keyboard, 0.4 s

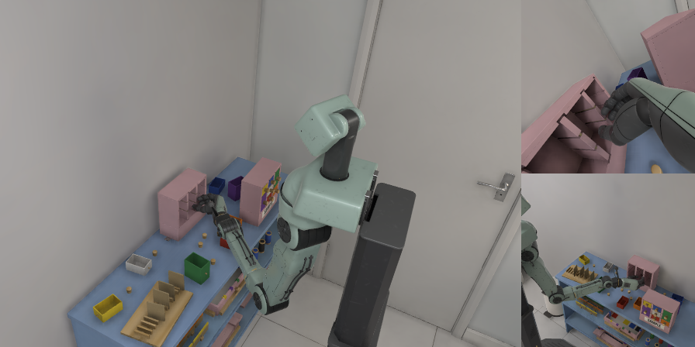R -163 1244 1537, -82 36 45, 48 0 88, 22, tips 19 36 148, 31 77 150, 8 77 150, -14 49 79. Base. Camera 1375, 4 57 82, 100 -8 0

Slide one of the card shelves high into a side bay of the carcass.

> d39 r8 s19 z25 thumb 0 -9 0 index 0 7 0 middle 0 10 0
